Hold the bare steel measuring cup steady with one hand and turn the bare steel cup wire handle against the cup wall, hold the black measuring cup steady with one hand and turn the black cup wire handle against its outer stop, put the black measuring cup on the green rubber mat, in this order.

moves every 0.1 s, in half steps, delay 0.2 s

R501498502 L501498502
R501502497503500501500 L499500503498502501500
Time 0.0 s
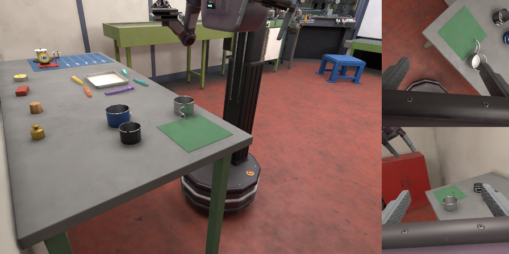C529 R478521511524507403403502476110e495555632 L547522428471590468405477520110e637465473

R504510489504502500490 L495504503498506501489
R506522475510504502500 L487510502495512503500
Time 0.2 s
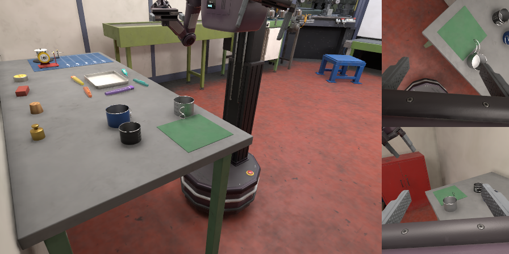C529 R478521511524508403403502476110e495555632 L547522428471590468405477521110e637465473

R508534456517504503483 L478518499491518504486
R509546438524506504500 L471524498489524505500
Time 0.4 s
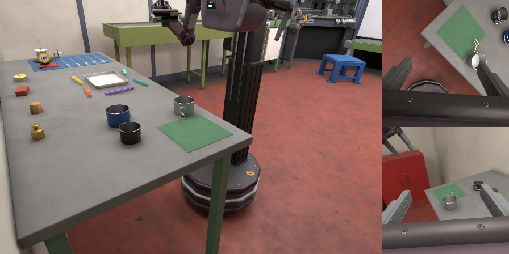C529 R478523509523510403403502477100e494555631 L546523428470590468406477524099e637465473

R512556426529506504489 L465528497487530506489
R513560421531508505500e455514410 L463532496487532506500
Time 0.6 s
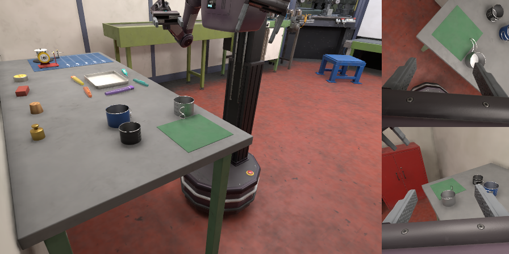C529 R479528503521518404402503479089e490556628 L543525428465588467408476532088e637466473

R513562421533508504489e464512400 L462532498487532506489
R513562421533508504500e469504397 L462530500486532507500
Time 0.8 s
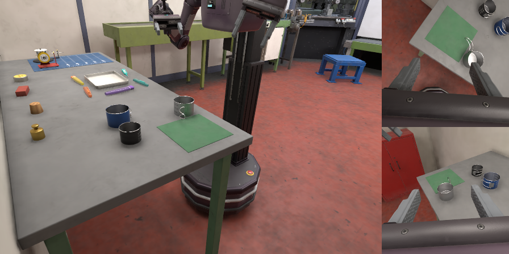C529 R480534494519529406402503481078e484557620 L539529427460585467414476544077e637467473

R514560422533508504490e474498397 L462530500486532507489
R514560422533508504500e479492395 L462530500486534509500
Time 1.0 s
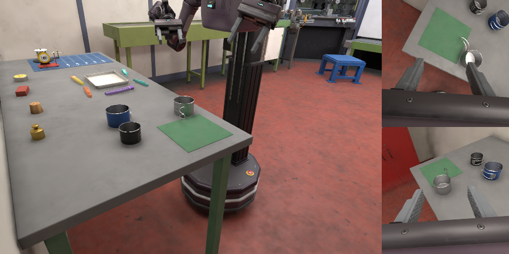C529 R482543482514544411401504486067e479559604 L533534426452582469422477558066e637468471

R514560422531508505489e487486393 L462532500486534509489
R514560422531508505500e494480394 L462530498486532507500
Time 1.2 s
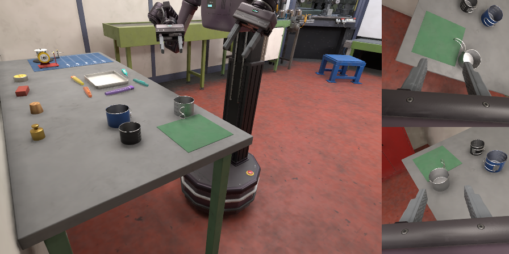C529 R483548476512552415401504488057e478558598 L530537426448580470429478567055e636469470

R512558423531508505492e501472395 L462530500486532507489
R513552430529508506500 L462530500486532507500
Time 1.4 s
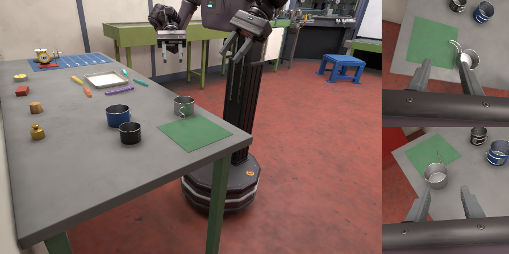C529 R484555466508562422400503492046e476557586 L526540426442577473439480576044e636470469

R512546441526508503500 L461532503486532507489
R509534458519506502500 L462532505487534506500
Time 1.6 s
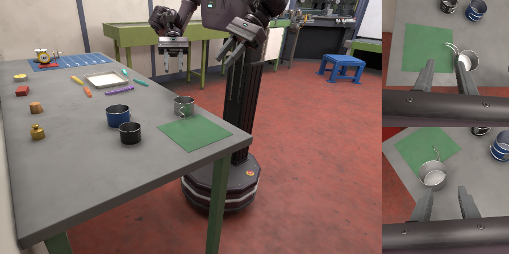C529 R486562458505571430400501495038e476554575 L521544425437574477449483584033e634471466

R506520475512504501500 L463530502486534507489
R504508489507502501500 L463530502486532509500
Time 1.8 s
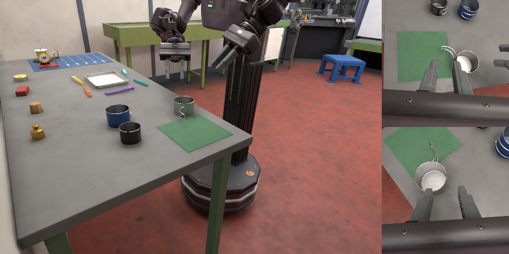C529 R487568450502578438400500498038e477549563 L516549425432571483464487592022e631474460

R501500497502500499497 L463530502486532509496
L468528502487530506500
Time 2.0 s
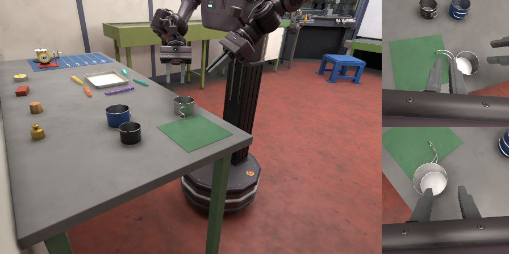C529 R487569449501580440400500499038e477548562 L513552425429569487473491596011e630475458

L472524502489526505495
L479518503493520503500
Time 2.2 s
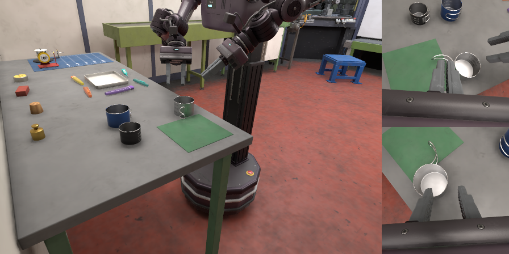C529 R487569448501580440400500499038e478548560 L508556424425566494488496599003e625480453

L486510504495512503500
R502498504 L493504503496506502500
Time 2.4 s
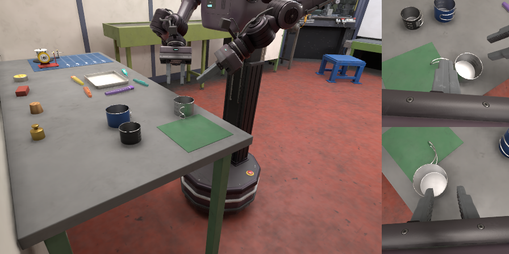C529 R487569448501580440400500499035e478548560 L505559424424565498496499600000e623482451

hold
hold
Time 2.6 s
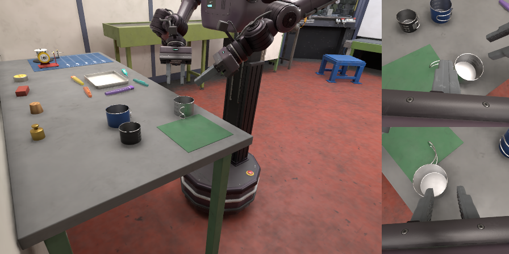C529 R487569448501580440400500498035e478548560 L504559424423564499499500600000e623483450

hold
hold
hold
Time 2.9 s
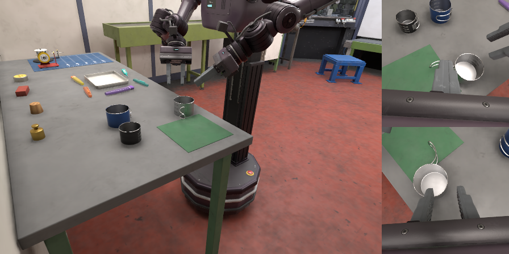C529 R487569448501580440400500499035e478548560 L504559424423564499499500600000e623483450

R500498504 L502496504
L501494506
hold
L501498502
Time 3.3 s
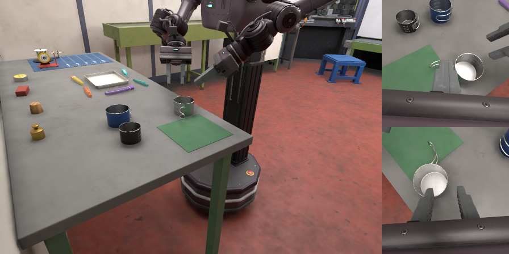C529 R487569449501580440400500499035e478548561 L504559425423564499499500600000e623483450

hold
R501498502
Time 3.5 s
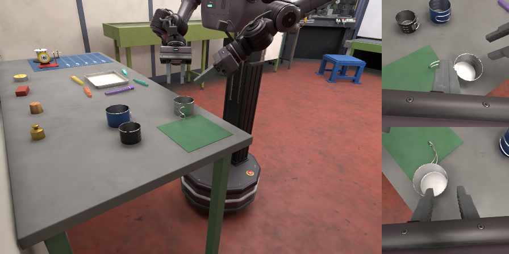C529 R487569449501580440400500499035e478548561 L504559425423564499499500600000e623483450

R501506497
R501516488
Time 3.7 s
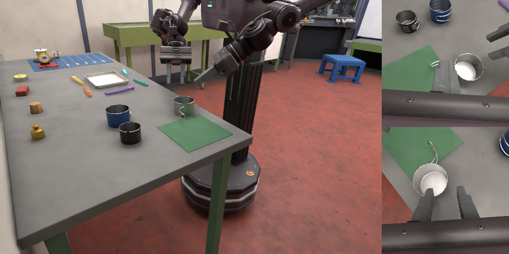C529 R487569449501580440400500499035e478548561 L504559425423564499499500600000e623483450

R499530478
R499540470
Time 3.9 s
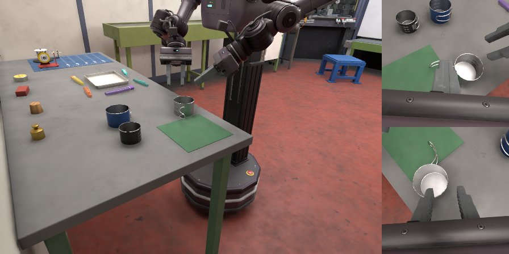C529 R487570448501580440400501499035e477548560 L504559425423564499499500600000e623483450

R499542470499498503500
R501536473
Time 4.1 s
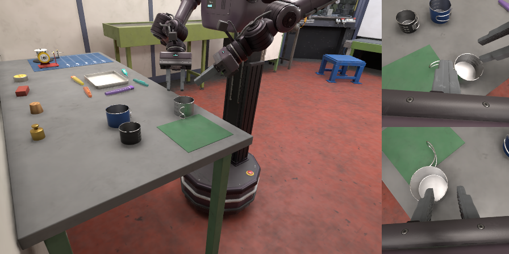C529 R487576443501580441400500499035e475546559 L504559425423564499499500600000e623483450

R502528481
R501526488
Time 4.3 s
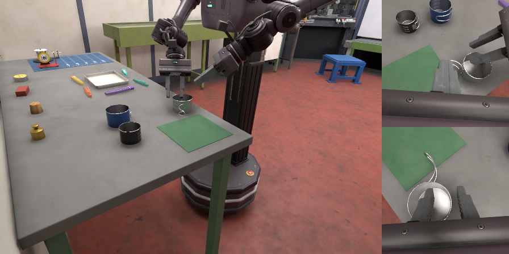C529 R487579441501580441400499498035e475545558 L504559425423564499499500600000e623483450

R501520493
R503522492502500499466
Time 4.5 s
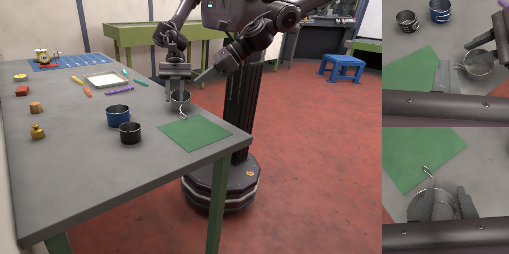C529 R487581439501580440400499498034e474544557 L504559425423564499499500600000e623483450

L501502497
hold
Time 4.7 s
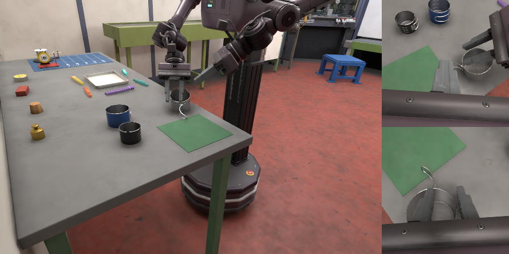C529 R486581439501579439400500498034e474544557 L504558426423564499499500600000e623483450

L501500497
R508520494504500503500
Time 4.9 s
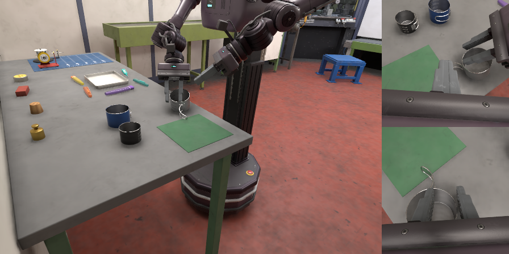C529 R486581439502579439400501498034e474543557 L504559425423564499499500600000e622483450

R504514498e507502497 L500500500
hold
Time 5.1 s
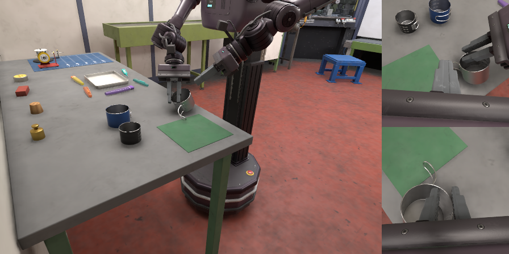C529 R487583438502580440400501498013e474543557 L504559425423564499499500600000e623483450

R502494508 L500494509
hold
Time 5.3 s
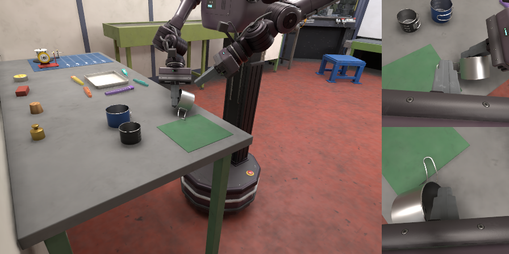C529 R487584437501580440400500498000e475544556 L504560424423564499499500600000e623483450

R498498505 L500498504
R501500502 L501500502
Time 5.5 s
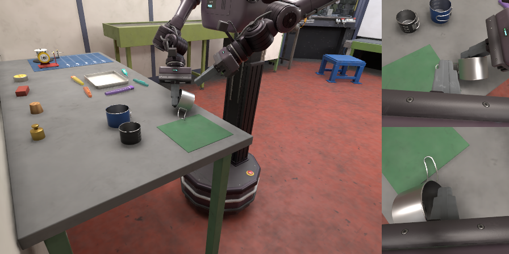C529 R487584438501580440400500498000e475544557 L504559425423564499499500600000e623483450

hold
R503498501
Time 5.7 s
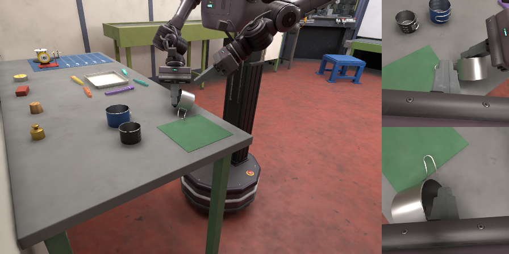C529 R487584438501580440400500498000e475544557 L504559425423564499499500600000e623483450

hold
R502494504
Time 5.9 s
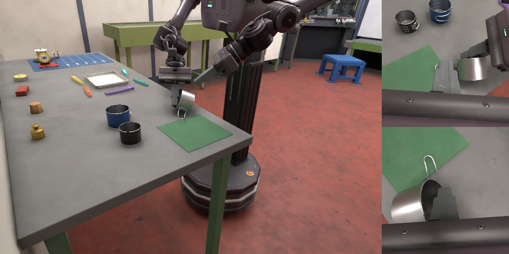C529 R487584437501580440400500498000e475544557 L504559425423564499499500600000e623483450

R504492505
R511490504
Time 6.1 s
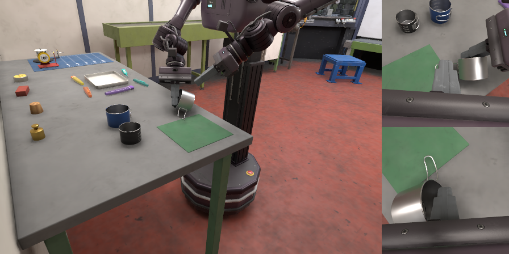C529 R487584437501580440400500498000e475544556 L504559425423564499499500600000e623482450

R516492506
R519494507
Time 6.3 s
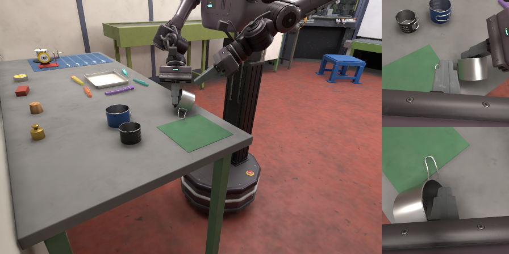C529 R488583438501580440400500498000e475544557 L504559425423564499499500600000e623482450

R519496507
R520496506
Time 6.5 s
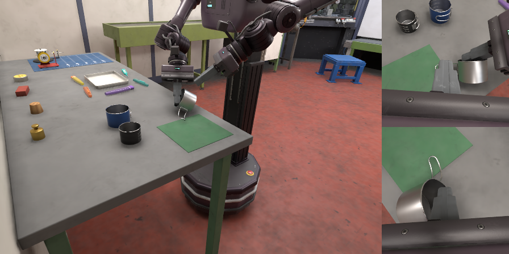C529 R490582438501580440400500498000e476544557 L504559425423564499499500600000e623482450

R521496508
R521496508
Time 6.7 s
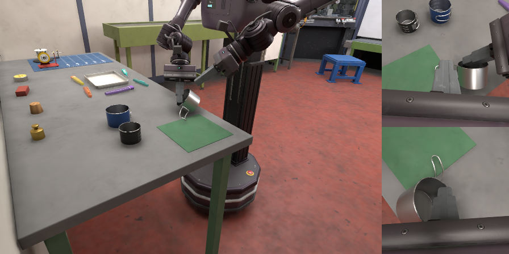C529 R492582438501580440400500498000e476545557 L504559425423564499499500600000e623482450

R520498506
R519500507
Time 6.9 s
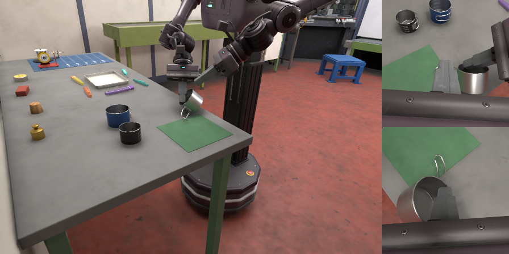C529 R494582439501580440400500498000e477545557 L504559425423564499499500600000e623483450

R519498507
R519498507
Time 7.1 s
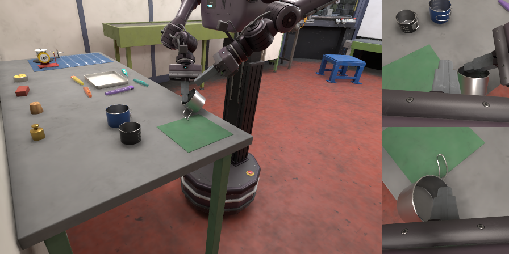C529 R496582439501580440400500498000e477545557 L504559425423564499499500600000e623483450

R520498506
R519498507
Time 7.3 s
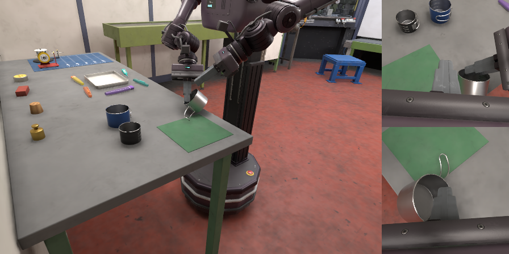C529 R499582440501580440400500498000e478546557 L504559425423564499499500600000e623483450

R518498505
R513498505
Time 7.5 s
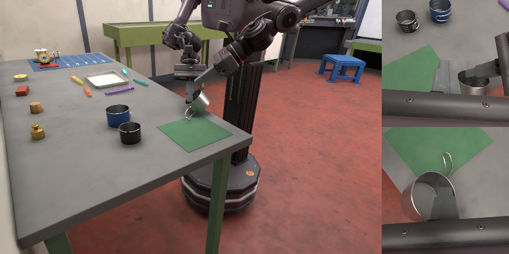C529 R501582440501580440400500498000e478546557 L504559425423564499499500600000e623483450

R509498505
R506498504
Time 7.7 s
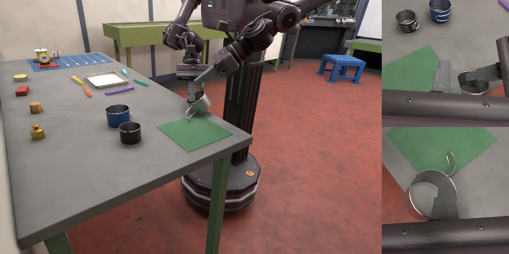C529 R502582440501580440400500498000e479546557 L504559425423564499499500600000e623483450

hold
hold
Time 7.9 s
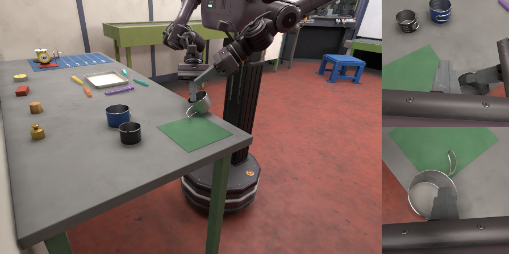C529 R503582440501580440400500498000e479546557 L504559425423564499499500600000e623483450

L501496502
R504498503 L504492498
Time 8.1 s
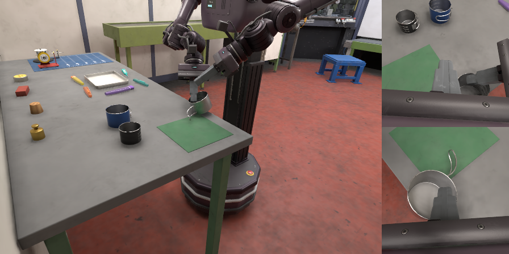C529 R503582440501580440400500498000e479546557 L504559425423564499499500600000e623483450

R508498503 L510486493
R512498503e512502497 L516480486
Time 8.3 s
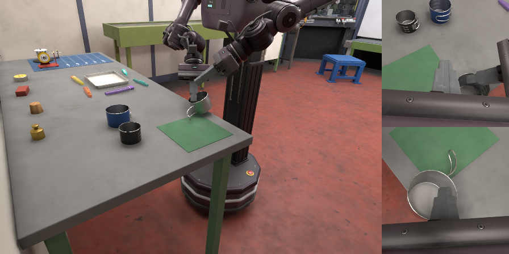C529 R503582440501580440400500498000e479546557 L504559425423564499499500600000e623483450

R517498503 L519474480
R520498504 L516476483
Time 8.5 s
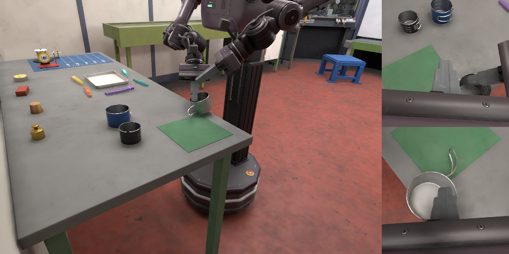C529 R504582440501580440400500498000e480546557 L506557423423564499499500600000e623482451

R517498503 L510482489
R512498503 L505490496
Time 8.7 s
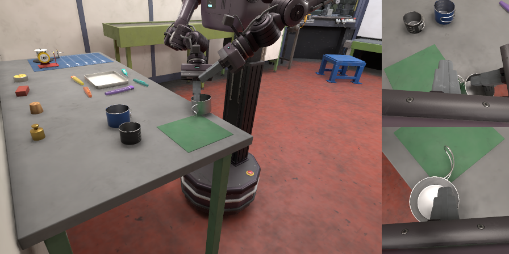C529 R507582441501580440400500498000e481547557 L508554420423564499499500600000e625480452

R511498504
hold
